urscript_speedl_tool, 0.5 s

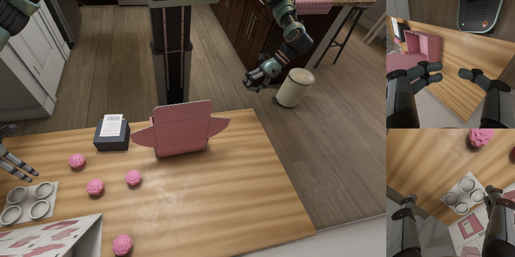R -533 595 261, 0 100 1, 87 0 -49, 126, tips 0 -76 146, 12 73 147, -12 74 147. L 268 530 595, -54 82 -19, 77 57 27, 26, tips 0 22 129, 12 -21 130, -12 -21 130. Base. Camera 1506, 5 81 59, 100 -6 0

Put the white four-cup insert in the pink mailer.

speedl(in_tool([-0.001, 0.001, 0.000, 0.00, 0.00, 0.00]), a=5) # right
rq_move(1) # right
set_thumb([0.000, 0.000, 0.000]) # right
set_index([0.000, 0.000, 0.000]) # right
set_middle([0.000, 0.000, 0.000]) # right
speedl(in_tool([-0.001, 0.000, 0.001, 0.00, 0.00, 0.00]), a=5) # left
rq_move(203) # left
set_thumb([0.000, 0.000, 0.000]) # left
set_index([0.000, 0.000, 0.000]) # left
set_middle([0.000, 0.000, 0.000]) # left
set_base([0.047, -0.108, 0.191])
